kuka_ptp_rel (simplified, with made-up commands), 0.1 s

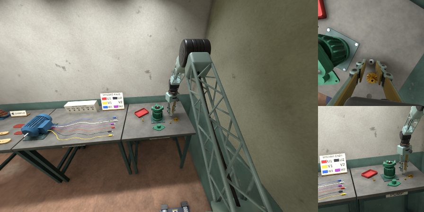R joints 2 56 80 0 42 -22, 964 -32 63, 4 0 -100, 34 -94 1, 38. Torso joints 157. Camera 68 200 803, 81 -9 -58, -11 -99 0

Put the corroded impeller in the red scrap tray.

PTP_REL {A1 -0.10, A2 -2.07, A3 1.82, A4 0.20, A5 -1.58, A6 1.07}
GRIP(37.5)
